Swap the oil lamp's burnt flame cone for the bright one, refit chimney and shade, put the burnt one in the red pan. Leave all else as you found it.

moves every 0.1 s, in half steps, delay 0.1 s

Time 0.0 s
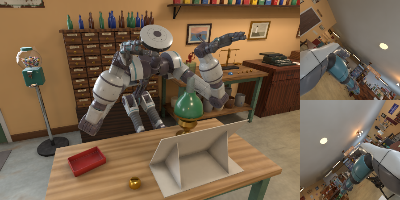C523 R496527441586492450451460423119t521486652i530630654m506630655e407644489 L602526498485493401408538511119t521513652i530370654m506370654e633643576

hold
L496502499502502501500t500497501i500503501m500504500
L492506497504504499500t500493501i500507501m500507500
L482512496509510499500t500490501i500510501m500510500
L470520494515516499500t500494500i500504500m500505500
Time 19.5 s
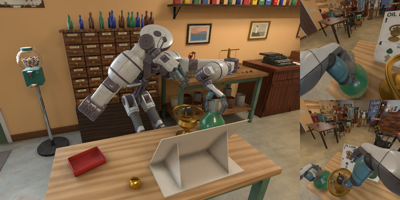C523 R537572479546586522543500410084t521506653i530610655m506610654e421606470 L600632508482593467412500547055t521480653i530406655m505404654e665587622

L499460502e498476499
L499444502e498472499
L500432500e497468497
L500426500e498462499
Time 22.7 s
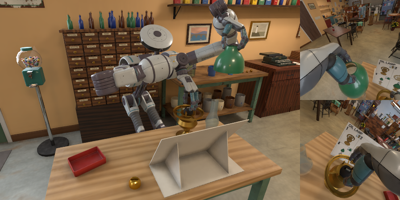C523 R555611486500600500528500404072t521512653i530605655m506604654e443570466 L613534511483593467412500547055t522480653i530406655m505405654e656544620

R502534501t500504500i500495500m500495500
R499524502t500504500i500495500m500495500
R499512502t500504500i500495500m500495500
Rt500504500i500495500m500495500
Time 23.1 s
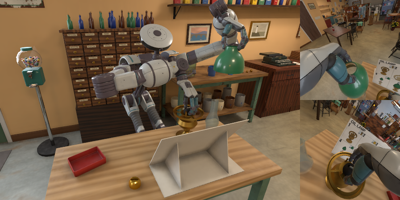C523 R555618486500600500528500404061t521518653i529599655m506598655e443574465 L613534511483593467412500547055t521480653i530406655m505405654e656544621

Rt500504500i500495500m500495500
Rt500503500i500495500m500495500
Rt500504500i500495500m500495500
Ri500495500m500495500
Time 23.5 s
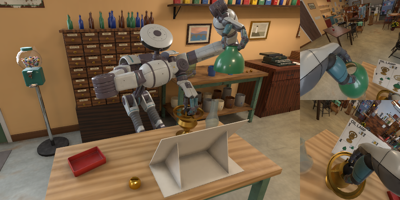C523 R555618486500600500528500404050t522522653i529593655m506592655e443574465 L613534510482593467412500547055t521480653i530406655m505405654e656544621

Rt500499500i500495500m499500500
Rt500502500i500498500m500499500
Rt500509499i500496499m500498499
Rt501515498i500493498m500495498
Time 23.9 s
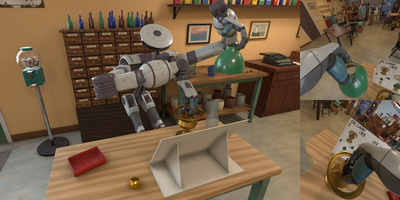C523 R555618486500600500528500404048t521521653i529590655m506590655e443574465 L613534510482593467412500547055t521480653i530406655m505405654e656544621

Rt501515497i500492498
Rt501515498i500491499m500494499
hold
Ri500491498
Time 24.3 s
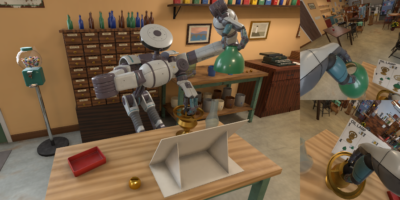C523 R555618486500600500528500404046t522524653i530589655m505590654e443574465 L613534510482593467412500547055t521480653i530406655m505405654e656544621

hold
R500494500
R500484500
R500466500
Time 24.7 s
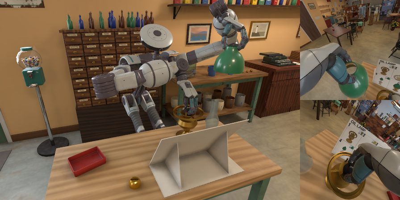C523 R555618486500600500528500404045t521523653i530589654m505589655e443574465 L613534510482593467412500547055t521480653i530406655m505405654e656544621

R500448500
R489436494500502500500e486454510 Le498498499
R471434479500504500500e458436517
R448448462500506500500e429454520
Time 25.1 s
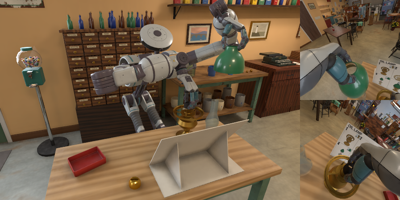C523 R554607485500600500527500404045t521523653i530589654m505589655e442569466 L613534510482593467412500547055t521480653i530406655m505405654e656544621

R424472445500508500500e408490520
R411492434500510500500e397516521
R406502429500510500500e393524526
R408504429500510500500e396526529
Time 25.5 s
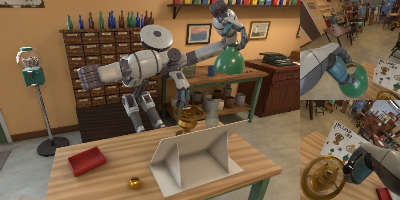C523 R539602474500600500521500402045t521523653i530589654m505589655e425565470 L613534510482593467412500547055t521480653i530406655m505405654e656544621

R409510434500510500500e401528533 L501498503
R411516434498510499500e404530536
R411528434498510499500e412534539
R413540435499510502500e421536538
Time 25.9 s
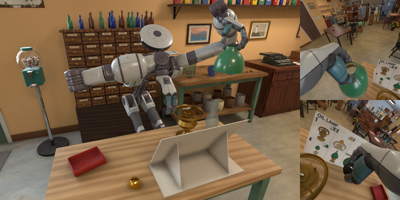C523 R518605458501600500514500401045t521523653i530589654m505589655e401572479 L613534511482593467412500547055t521480653i530406655m505405654e656544621

R416550438499510502500e429536539
R421558442500510500500e432540537
R424564445500512500500
R428570447498510499500
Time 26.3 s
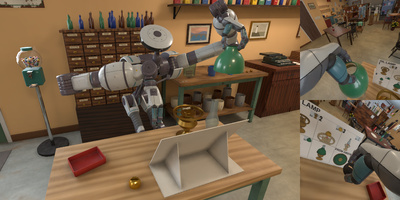C523 R504615447500600501508501400045t521523653i530589654m505589655e390578484 L613534511482593467412500547055t521480653i530406655m505405654e656544621

R431574448498510499500
R431578450500510500500
R433578451500510500500
R431576450498510499500
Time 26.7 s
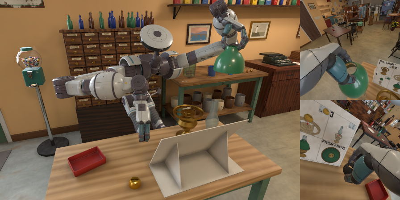C523 R490630436500600501501501400045t521523653i530589654m505589655e379585492 L613534511482593467412500547055t521480653i530406655m505405654e656544621

R431576450498510499500
R438578455498510499500
R453582464
R471578479498504499500e490504509
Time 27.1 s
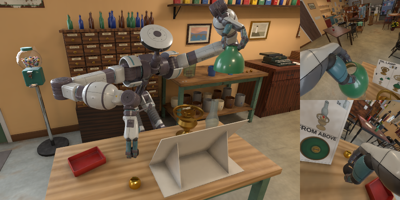C523 R477646427500600500494500400045t521523653i530589654m505589655e372589498 L613534511483593467412500547055t521480653i530406655m505405654e656544621

R488566492e499502502
R498546499e503506499
R501534503
R500522500
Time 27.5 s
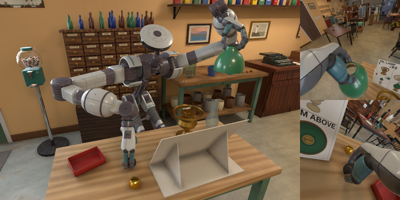C523 R474659425500600500493500400045t521523653i530589654m505589655e371590499 L613534511482593467412500547055t521480653i530406655m505405654e656544621

R500516500
R500510500
hold
hold
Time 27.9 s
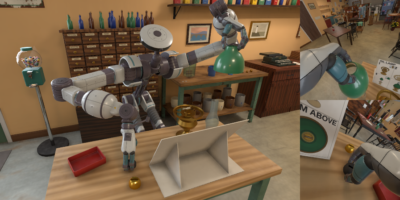C523 R474661424500600500493500400045t522523653i530589654m505589655e371591499 L613534511482593467412500547055t521480653i530406655m505405654e656544621

hold
R499508502t501508499i500496499m500497499
Rt500501500i500501500m500500501
Rt500499500m500501500
R500504500
R500494500t500499500i500501500m500501500
R500482500t500498500m500502500
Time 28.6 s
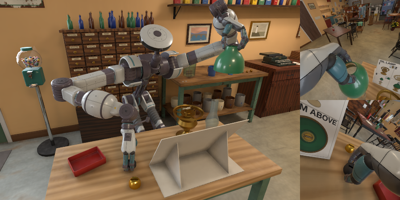C523 R474661425500600500493500400048t522522653i530590654m505590655e371591499 L613534511482593467412500547055t521480653i530406655m505405654e656544621

R500458500t500495500i500506500m500506500
R501442496t499492500i500509500m500510500
R506438470500496500500t500491500i500511500m500511500
R513448441500492500500t500491500i500511500m501511500
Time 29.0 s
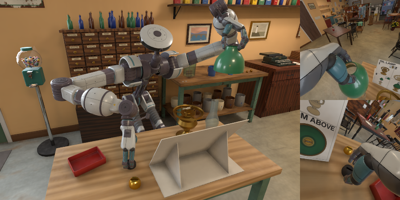C523 R475652424501600499493500400063t521515653i530598654m505599655e371590499 L613534511482593467412500547055t521480653i530406655m505405654e656544621

R521470412500488500500t500490500i500511500m501510500e539490463
R525490399500486500500t500494500
R521500404500486500500
R518500419498488499500
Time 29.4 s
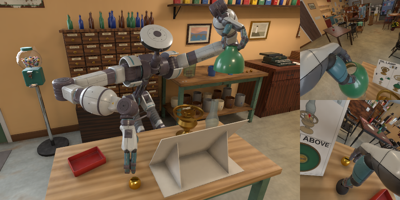C523 R478647409500600500500500400083t521506653i530609654m506609655e377589493 L613534511483593467412500547055t521480653i530406655m505405654e656544621

R511498445498492499500
R508500465498494499500
R503500484
hold
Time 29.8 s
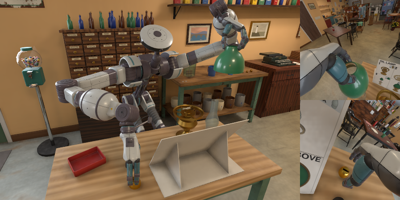C523 R481647396500600501507501400085t521505653i530610654m506610655e384589488 L613534511483593467412500547055t521480653i530406655m505405654e656544621

hold
hold
hold
hold
